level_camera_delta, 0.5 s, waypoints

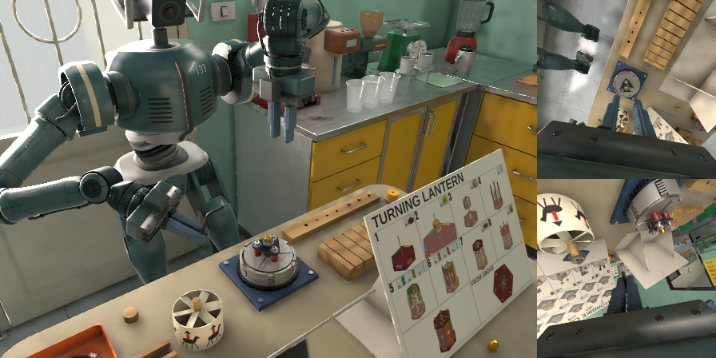R -121 467 585, 90 35 -27, 35 -20 92, 4. L 28 318 711, 0 100 0, 73 0 -68, 24. Base. Camera 1456, 0 51 86, 100 -1 0

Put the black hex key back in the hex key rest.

R440530440552512549496 L501500501501501500499 B501500500
